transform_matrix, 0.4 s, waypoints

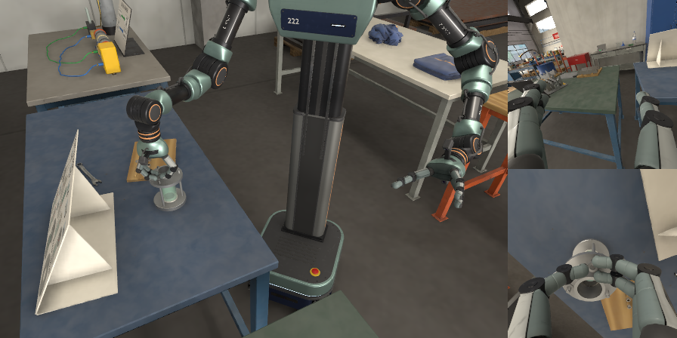R 544 -354 131, -1 0 -100, 30 -95 0, 5, tips 0 -13 130, 12 8 131, -12 9 131. L 468 382 246, 91 -40 -7, -41 -87 -28, 126, tips 0 75 145, 12 -74 147, -12 -74 147. Base. Camera 1235 228 808, -75 -29 -60, -36 93 0
right matrix: 0.953 0.303 -0.005 0.544 0.303 -0.953 -0.001 -0.354 -0.005 0.000 -1.000 0.131; gripper: 0.005; thumb: 0.000 -0.013 0.130; index: 0.012 0.008 0.131; middle: -0.012 0.009 0.131
left matrix: -0.049 -0.406 0.913 0.468 -0.281 -0.871 -0.402 0.382 0.959 -0.276 -0.071 0.246; gripper: 0.126; thumb: 0.000 0.075 0.145; index: 0.012 -0.074 0.147; middle: -0.012 -0.074 0.147
base: 0.000 0.000 0.000

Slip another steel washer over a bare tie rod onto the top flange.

right matrix: 0.954 0.300 -0.002 0.544 0.300 -0.954 0.000 -0.356 -0.002 0.000 -1.000 0.129; gripper: 0.000; thumb: 0.000 -0.009 0.127; index: 0.012 0.005 0.129; middle: -0.012 0.006 0.130
left matrix: -0.050 -0.406 0.913 0.467 -0.282 -0.871 -0.403 0.381 0.958 -0.277 -0.071 0.247
